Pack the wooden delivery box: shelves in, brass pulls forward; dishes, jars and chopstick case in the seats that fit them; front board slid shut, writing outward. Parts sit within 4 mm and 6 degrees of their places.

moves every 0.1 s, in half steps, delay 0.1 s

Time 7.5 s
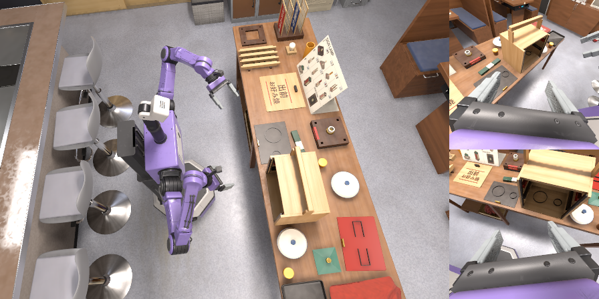C566 R486808354559574533555493417094e431827281 L490793447558554439426502432094e404800533

hold
R500494500 L500494500
R500482500e500482500 L500480500e500482500
R500462500e500462500 L500462500e500464500
R500444500e500446502 L500444500e500446498
R498436500e502440501 L498436500e501442498
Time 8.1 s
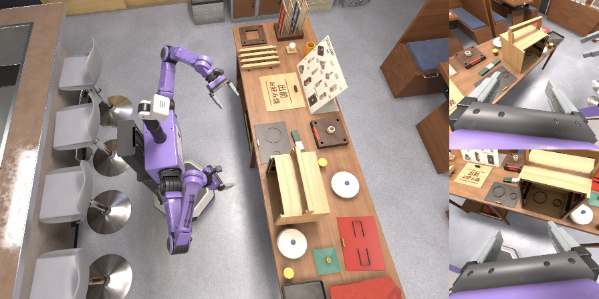C566 R486806354559574533555493417094e432824281 L490790447558554439426502432094e405798533

R498440500e502442501 L498440500e500442498
R500442500e502442500 L500442500e500444500
R500450500e498448499 L500450500e500446502
R500462500e495458497 L500462500e499456504
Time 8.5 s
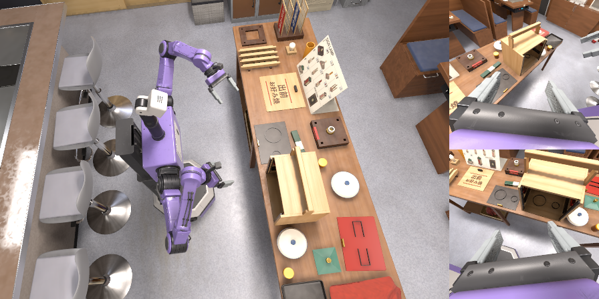C566 R486796354559574533555493417094e432814281 L490780447558554439426502432094e405788533

hold
hold
hold
hold
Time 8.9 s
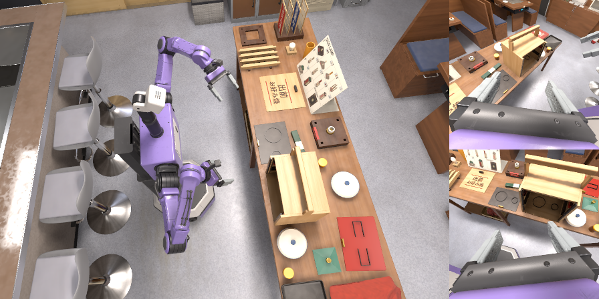C566 R486791354559574533555493417094e431809280 L490776447558554439426502432094e404783533

B500500501
R500498500 B500500505
B501500512
B502500519
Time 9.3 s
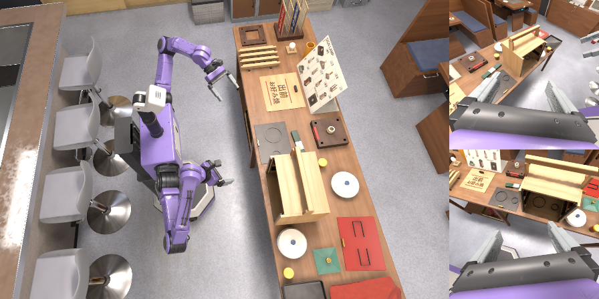C566 R487791354559574533556493417094e433809281 L490775448558554439427502432094e403783534

B502500525
B502500531
R500500502 B502500537
B503500543
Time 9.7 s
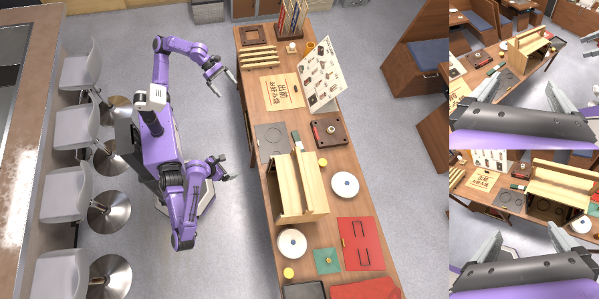C566 R491791361557574537561493421094e441809284 L488776455562554443432502427094e396783534

L499500502 B504500549
R500500502 B504500554
B504500559
B504500564
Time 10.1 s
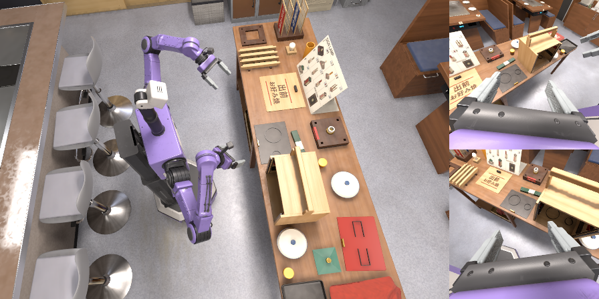C566 R498791377551574544571493430094e460809293 L482776469569554453442502418094e380783535

R498498500 L498498500 B505500569
B505500572
B506500576
R500500502 B506500579
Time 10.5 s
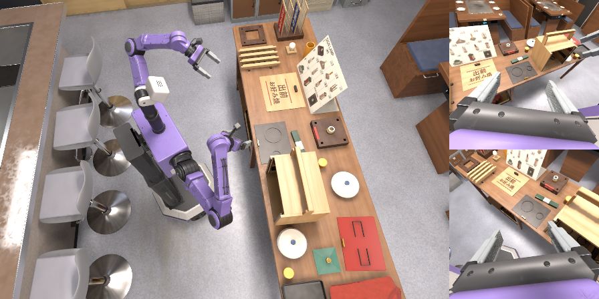C566 R504791403540574555585493448094e489809316 L468775489578554469462502408094e350783530

B506500582
L498500500 B506500584
B506501586
B506501588
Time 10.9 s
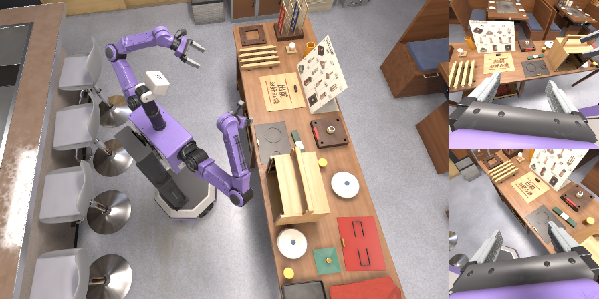C566 R505791428527574562594493467094e505809337 L451775505583554486482502402094e331783522

B506501588
B507501588
B507501588
B506501587
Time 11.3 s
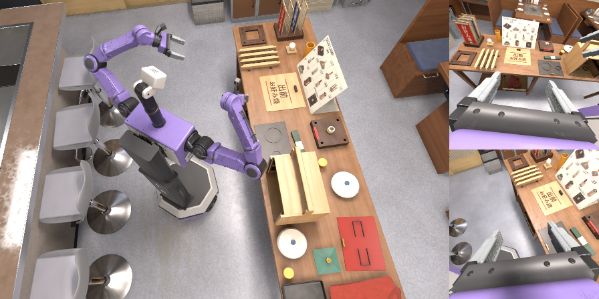C566 R498791459511574567599493492094e522809370 L427775519584554508508502400094e306783504

B506501586
B506501584
B506501582
B506501579
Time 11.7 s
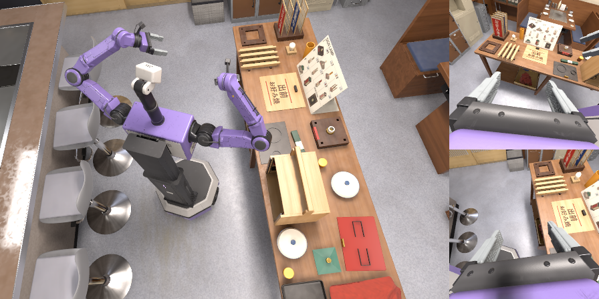C566 R484791486494574567598493518094e530809406 L400775526579554529533502406094e287783482

B505500576
B505500572
B505500568
B505500564
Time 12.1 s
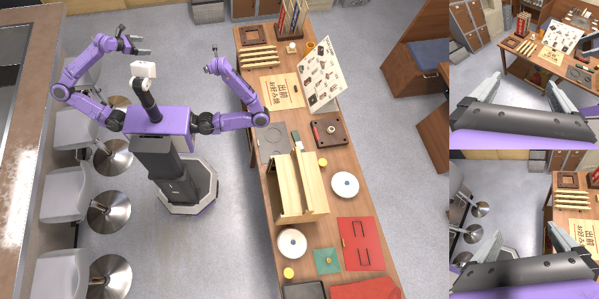C566 R464791508477574563591493541094e528809446 L373775527569554547555502417094e274783453

B504500560
B504500555
B503500549
R501500498 B503500543
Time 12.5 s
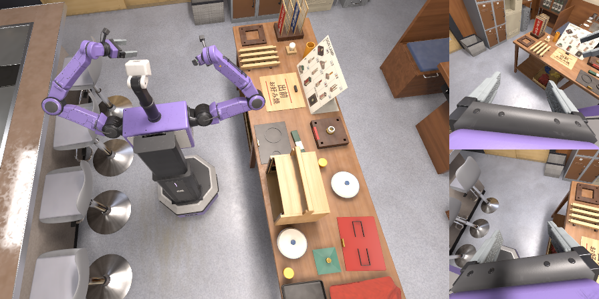C566 R448791521467574559582493556094e521809469 L355775523560554559569502427094e269783434

B503500538
B502500532
L502500501 B502500525
B501500518
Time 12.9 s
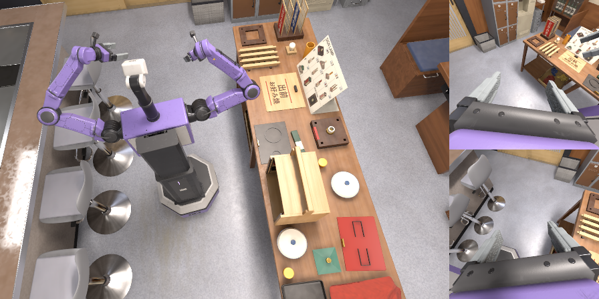C566 R437791527461574555576493565094e516809482 L344776519554554565576502435094e268783423

R502498500 B501500512
R504500499 L502500501
hold
R502500500
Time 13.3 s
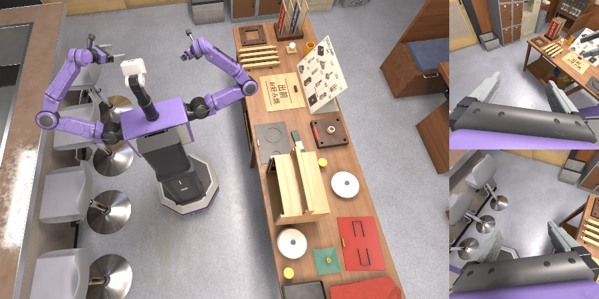C566 R434791528459574554574493567094e514809485 L341775518552554566578502437094e268783420

hold
hold
hold
R522510505500510502460
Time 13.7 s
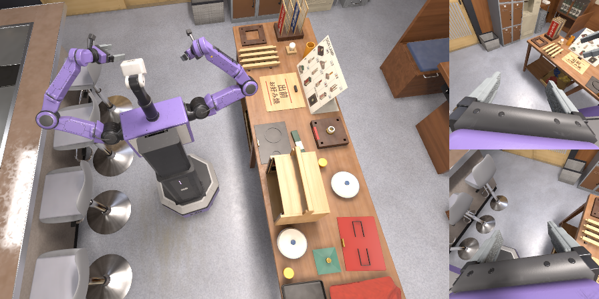C566 R434791528459574554574493567094e514809485 L341775518552554566578502437094e269783421

R550522513499520504500
R592540523499536506500
R625554532500550508500
R646564535500560508500e517604441
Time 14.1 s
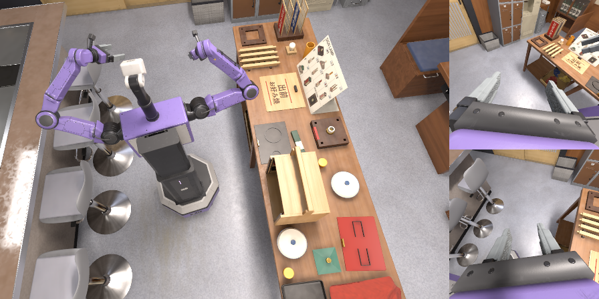C566 R443795530464573558582495557054e516815482 L341776518552554566578502437094e269783421

R656568535500566510500e511602425
R662568531500570508500
R665568527502572508500
R668568522501574506500
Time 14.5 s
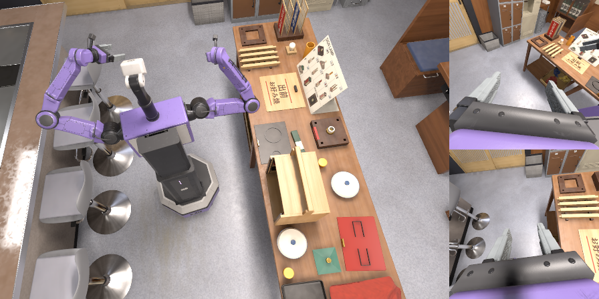C566 R468806536483571568597500524054e518832471 L341775518552554566578502437094e269783421

R668568516503574503500
R671566509502576501500
R669566503502578500500
R667562493500580498500
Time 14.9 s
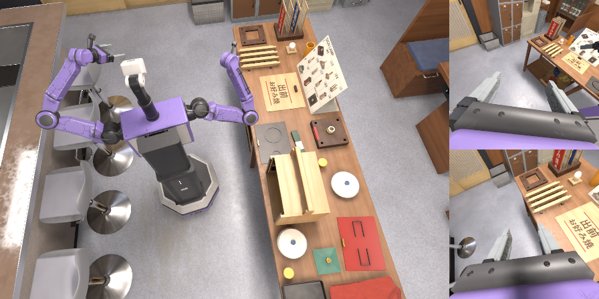C566 R496817539510570571598504483054e517844458 L341775518552554566578502437094e268783421

R664560482498580499500
R659558470497580497500
R655556461497580497500
R651556452497580495500
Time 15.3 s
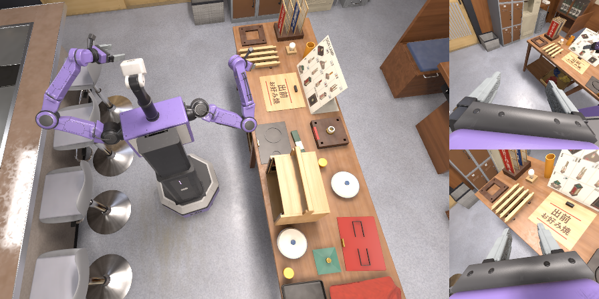C566 R525828536543570557578503438054e514848446 L341775518552554566578502437094e268783421

R647558444495580497500
R643560437495580497500
R640560430495580497500
R636562423497580497500
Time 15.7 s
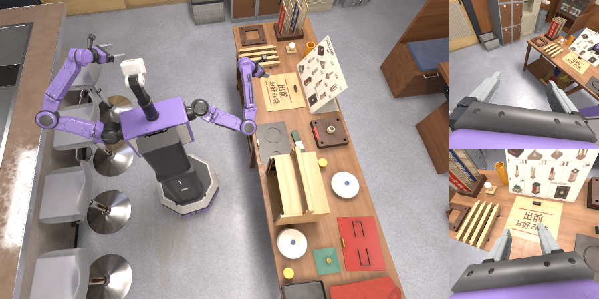C566 R546836528561571535549501413054e514847441 L341775518552554566578502437094e268783421

R632564413497578497500
R625566404497578497500
R617568396497578497500
R605568387497580497500
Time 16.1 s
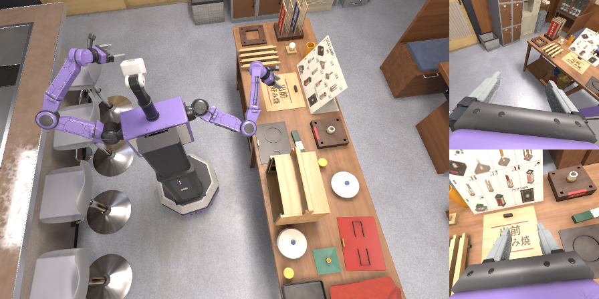C566 R570849512571571500501499400054e514845438 L341775518552554566578502437094e268783421

R592570377497580495500
R580570368497580495500
R570570362499578494500
R560568356499578494500
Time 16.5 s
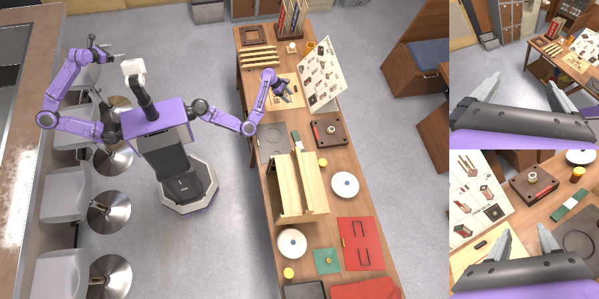C566 R583859494566569471462498407054e514844436 L341775518552554566578502437094e268783421

R553568352499578494500
R546570349497580495500
R542570346497580495500
R535570346495578495500
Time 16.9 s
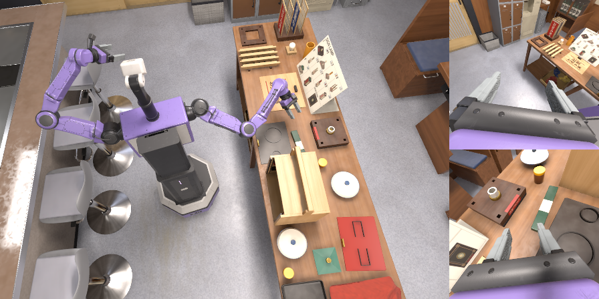C566 R593872466546567442422499437054e513845435 L341775518552554566578502437094e268783421

R528566349495574495500
R521556372495562497500
R514542402497548497500
R507524443499530496500
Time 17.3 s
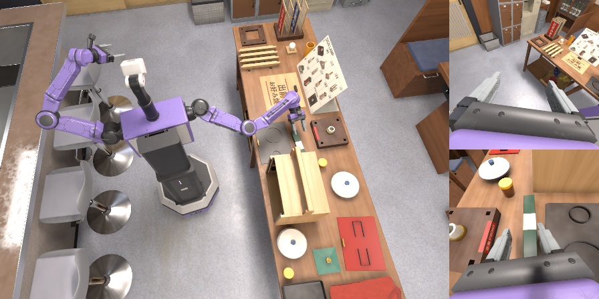C566 R597881446524565428406499467054e514845438 L341775518552554566578502437094e268783421

hold
R500502492
R500500498500500500500
hold
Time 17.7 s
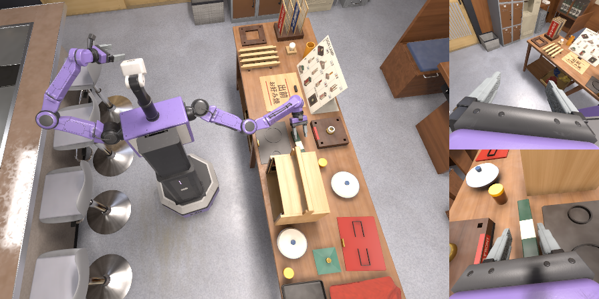C566 R597883441519565426403500476054e514846440 L341775518552554566578502437094e268783421

hold
R503514487
R504530474e492524502
R505550460498500500500
R506562455
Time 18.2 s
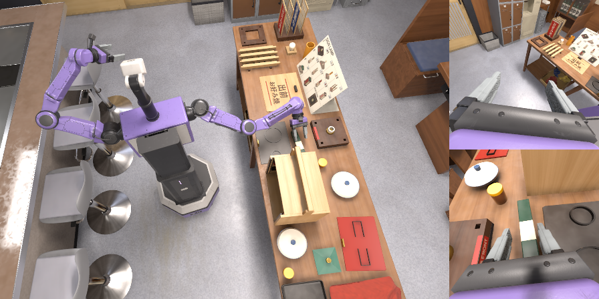C566 R598887438518565426403500476054e513849441 L341776518552554566578502437094e269783421

R505562462
R504552472500500500500
R502538483
R502526489
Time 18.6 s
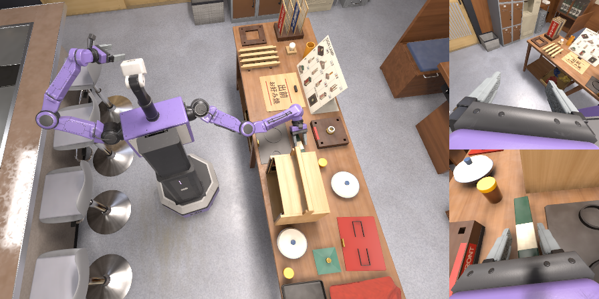C566 R599896432518564426403500476054e511853442 L341775518552554566578502437094e269783421

hold
hold
hold
R500500500500500500474
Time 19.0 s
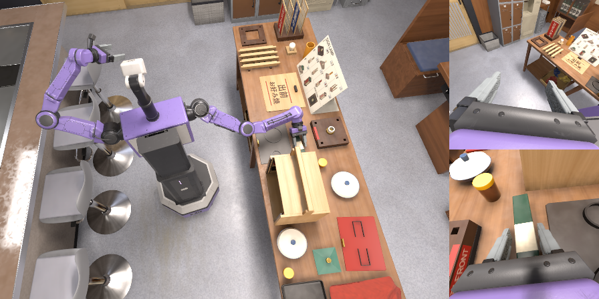C566 R599898432518564426403500476054e511853442 L341775518552554566578502437094e269783421

hold
hold
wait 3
R500482500 L490516502500502500486
R499462502 L481538507500504500500
